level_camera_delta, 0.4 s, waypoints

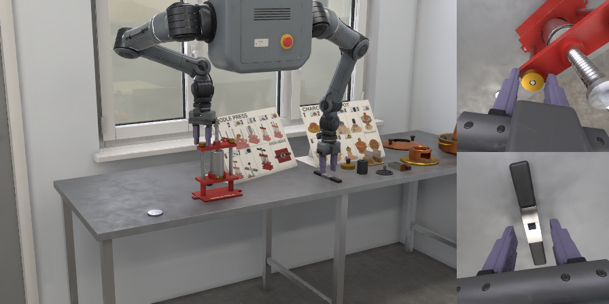R 433 728 2493, 1 100 0, 86 -1 50, 48. L -102 542 2238, -1 100 0, 93 1 -37, 38. Base. Camera 1529, 0 25 97, 100 0 0

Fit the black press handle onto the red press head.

R500500500 L500500500500499500480 B500500500
